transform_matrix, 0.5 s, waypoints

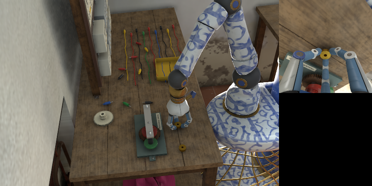R 364 50 21, 0 0 -100, -1 100 0, 24, tips 0 -20 146, 17 10 146, -17 10 146. Base. Camera 605 931 1037, -8 -74 -67, -98 18 -8
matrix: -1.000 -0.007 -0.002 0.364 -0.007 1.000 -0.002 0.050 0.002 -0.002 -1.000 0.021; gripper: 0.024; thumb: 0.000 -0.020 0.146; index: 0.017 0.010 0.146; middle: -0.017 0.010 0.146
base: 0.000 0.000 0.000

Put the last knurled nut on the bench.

matrix: -1.000 -0.008 -0.001 0.364 -0.008 1.000 -0.001 0.049 0.001 -0.001 -1.000 0.017; gripper: 0.029; thumb: 0.000 -0.023 0.146; index: 0.020 0.011 0.146; middle: -0.020 0.011 0.147
